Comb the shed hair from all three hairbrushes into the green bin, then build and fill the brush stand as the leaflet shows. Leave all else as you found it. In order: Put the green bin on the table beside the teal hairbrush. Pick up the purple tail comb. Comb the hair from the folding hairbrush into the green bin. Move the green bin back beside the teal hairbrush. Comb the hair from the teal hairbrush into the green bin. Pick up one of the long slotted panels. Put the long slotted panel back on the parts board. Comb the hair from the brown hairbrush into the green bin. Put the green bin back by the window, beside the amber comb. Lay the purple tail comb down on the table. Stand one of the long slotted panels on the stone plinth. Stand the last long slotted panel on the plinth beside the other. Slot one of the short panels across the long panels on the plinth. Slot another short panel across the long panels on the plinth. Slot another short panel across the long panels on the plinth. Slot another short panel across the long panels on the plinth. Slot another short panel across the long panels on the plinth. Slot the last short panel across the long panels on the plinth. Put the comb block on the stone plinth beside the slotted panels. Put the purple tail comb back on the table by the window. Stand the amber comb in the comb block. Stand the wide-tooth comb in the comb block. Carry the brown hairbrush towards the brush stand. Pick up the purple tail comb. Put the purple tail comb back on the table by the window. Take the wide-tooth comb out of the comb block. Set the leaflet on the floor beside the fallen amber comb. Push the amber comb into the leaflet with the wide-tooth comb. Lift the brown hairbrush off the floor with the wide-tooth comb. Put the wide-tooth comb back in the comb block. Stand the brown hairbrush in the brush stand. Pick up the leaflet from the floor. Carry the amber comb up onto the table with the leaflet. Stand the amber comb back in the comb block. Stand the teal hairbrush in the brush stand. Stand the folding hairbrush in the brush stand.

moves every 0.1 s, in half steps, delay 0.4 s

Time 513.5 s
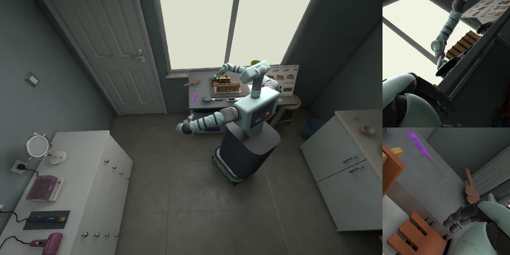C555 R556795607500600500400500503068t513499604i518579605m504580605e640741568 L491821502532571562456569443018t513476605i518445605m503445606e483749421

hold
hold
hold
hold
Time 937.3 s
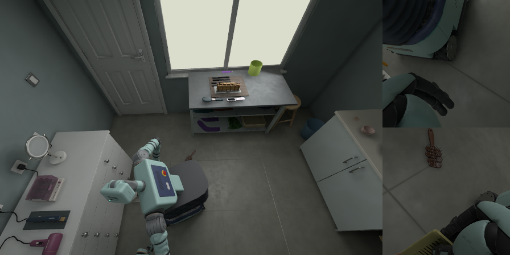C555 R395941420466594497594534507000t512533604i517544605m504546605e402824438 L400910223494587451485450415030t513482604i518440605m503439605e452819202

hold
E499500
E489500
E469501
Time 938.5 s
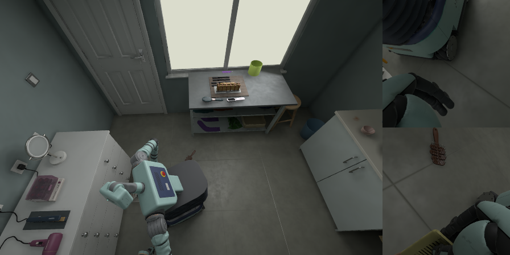C555 R392941417466594496593535509000t512533604i517544605m504546605e399824436 L402910221496587450488450414030t513482604i518440605m503439605e454819202

E346509
E362508
E384507
E410505
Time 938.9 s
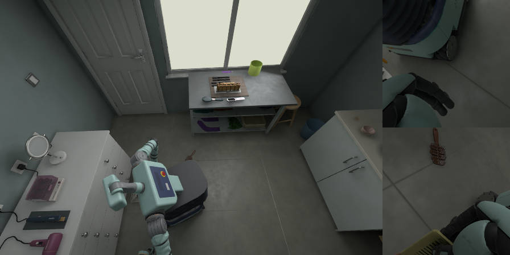C555 R392941417466594496593535509000t512533604i517544605m504546605e399824436 L402910221496587450488450414030t513482604i518440605m503439605e454819202

E440503
hold
hold
hold
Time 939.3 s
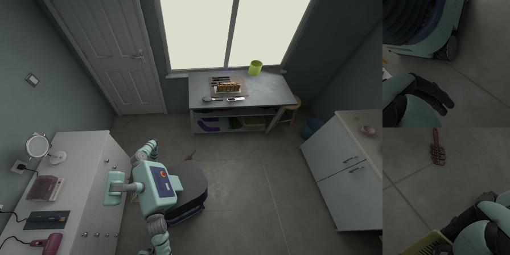C555 R392941417466594496593535509000t512533604i517544605m504546605e399824436 L402910221496587450488450414030t513482604i518440605m503439605e454819202

hold
hold
hold
hold
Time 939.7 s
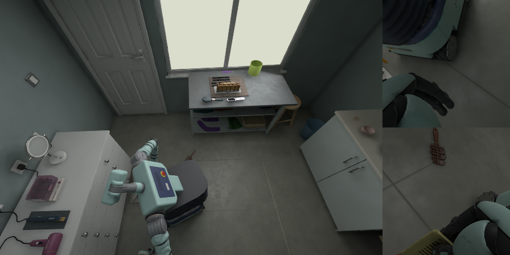C555 R392941417466594496593535509000t512533604i517544605m504546605e399824436 L402910221496587450488450414030t513482604i518440605m503439605e454819202

R496502493499500498500
R489506484
R481512476501502496500
R472516467502502493500
R469518463502502491500
R470520461500502492500
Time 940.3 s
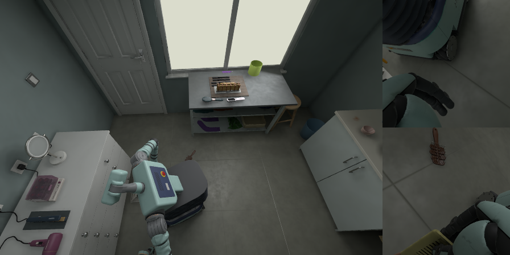C555 R392942417466594496594534509000t512533604i517544605m504546605e398825435 L402910221496587450488450414030t513482604i518440605m503439605e454819202

R468520461500502492500
R468520461502504491500
R471520465502504491500
R474520468500502494500
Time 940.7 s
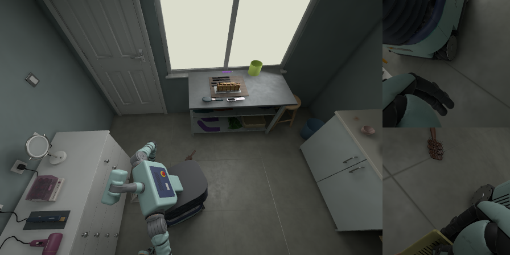C555 R386946410471596497595529508000t512533604i517544605m504546605e393831431 L402910221496587450488450414030t513482604i518440605m503439605e454819202

R481522476499500496500
R488522487499500498500
R494522493
R498520499
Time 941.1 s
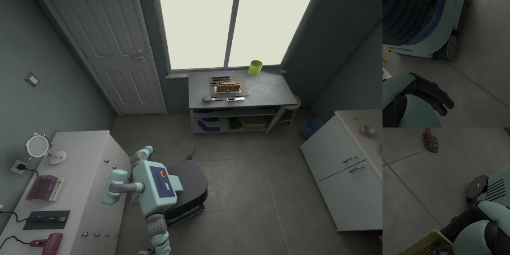C555 R380951402477597499597523506000t512533604i517544605m504546605e386838424 L402910221496587450488450414030t513482604i518440605m503439605e454819202

R500516500
R501510502
R500504500
hold
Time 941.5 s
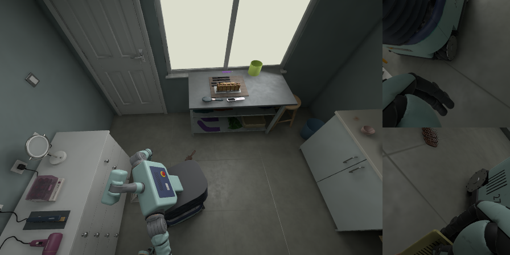C555 R377956398479598498598521506000t512533604i517544605m504546605e383843418 L402910221496587450488450414030t513482604i518440605m503439605e454819202

hold
R499498502498502501500
R498498507496506499500
R496498509491508498500
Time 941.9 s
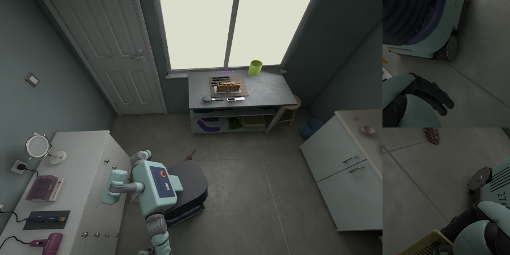C555 R377959398479598498598521506000t512533604i517544605m504546605e382845415 L402910221496587450488450414030t513482604i518440605m503439605e454819202

R496498509489510499500
R497498511490510501500
R497498511490508501500
R494500508492506500500
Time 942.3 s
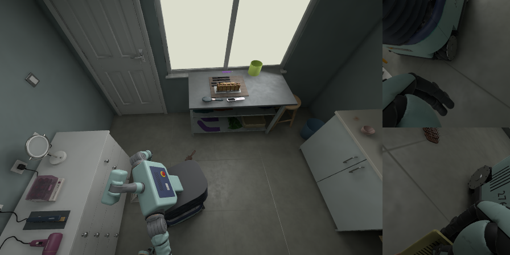C555 R376959399479598497598521504000t512533604i517544605m504546605e382845415 L402910221496587450488450414030t513482604i518440605m503439605e454819202

R493502504496504499500
R494500500
R494500500
hold
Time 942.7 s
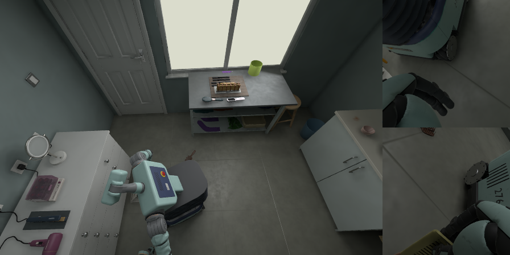C555 R375959401479597491598521495000t512533604i517544605m504546605e383844417 L402910221496587450488450414030t513482604i518440605m503439605e454819202

hold
hold
R502498499
R504500501
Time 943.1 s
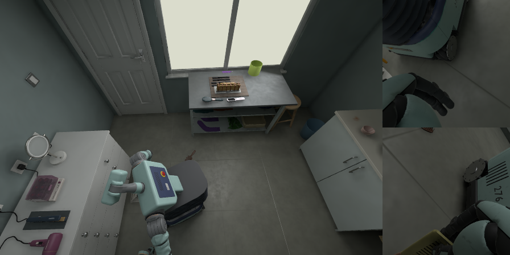C555 R374960401479597489598520493000t512533604i517544605m504546605e382845416 L402910221496587450488450414030t513482604i518440605m503439605e454819202

R504500501
R506500500
R506500500
hold
R502498499
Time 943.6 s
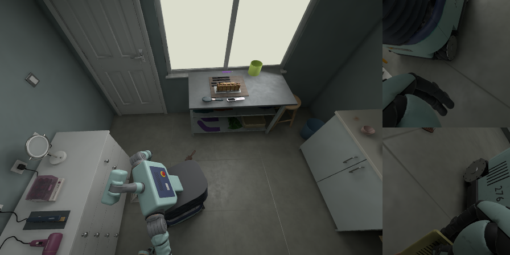C555 R374961401479597490598520493000t512533604i517544605m504546605e382845415 L402910221496587450488450414030t513482604i518440605m503439605e454819202

hold
hold
hold
R502498501
